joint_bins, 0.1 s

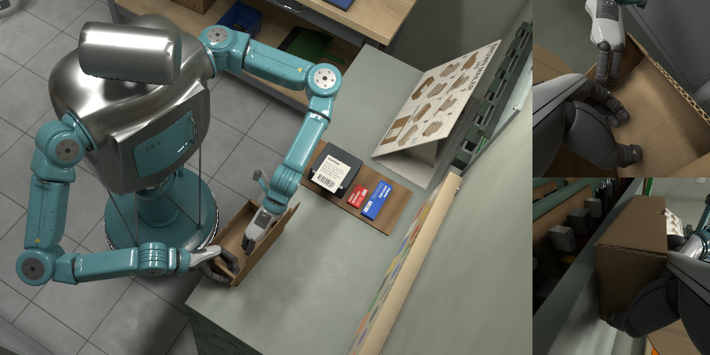R joints 42 44 -47 117 54 -37 -62, 533 -92 874, 79 17 -59, -15 99 9, 7, tips 13 36 123, 21 59 125, 4 57 124. L joints 101 33 -106 102 90 -34 -8, 501 27 869, 6 -5 -100, -27 96 -7, 37, tips 14 -21 124, 21 -72 126, 4 -73 125. Torso joints 239. Base. Camera 829 -365 2209, -30 36 -88, 67 74 8

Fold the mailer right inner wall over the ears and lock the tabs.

128 128 127 127 130 130 126 0 129 129 128 128 126 127 128 128 129 128 128 128 128 128 128 128 57 128 128 128 128 128 128 128 128 128 128 128 128 128
